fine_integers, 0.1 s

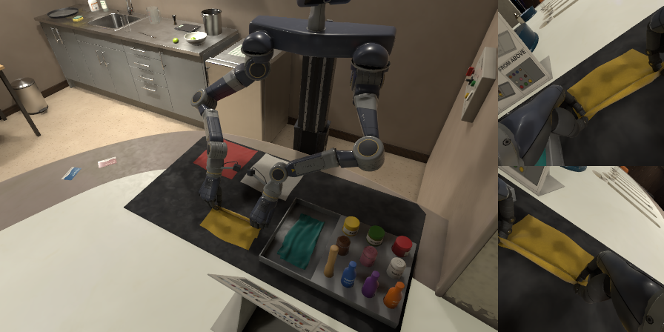R 491 -238 21, -7 14 -99, 99 -13 -9, 0, tips 16 39 124, 17 54 125, 7 45 63, -10 43 56, -22 42 51. L 515 -55 20, -10 -11 -99, -98 16 9, 0, tips 17 -40 123, 18 -54 124, 6 -45 63, -10 -43 56, -22 -41 51. Base. Camera 1193 233 989, -67 -31 -67, -38 92 -4
49078,-23768,2071,-22548,-19660,-554,0,1553,3891,12370,1663,5357,12467,679,4468,6298,-1017,4277,5584,-2190,4194,5096,51514,-5508,2025,19423,-22749,228,0,1667,-4012,12319,1756,-5425,12421,637,-4489,6290,-988,-4329,5613,-2199,-4147,5063,0,0,0

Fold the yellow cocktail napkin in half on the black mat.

48999,-23778,1984,-22459,-19560,-365,0,1573,4426,12227,1740,4809,12249,677,4473,6293,-1024,4286,5563,-2151,4194,5098,50837,-5392,1996,19383,-22669,35,0,1698,-5491,11716,1940,-4051,11817,636,-4484,6329,-983,-4294,5663,-2154,-4133,5084,8,-2,1
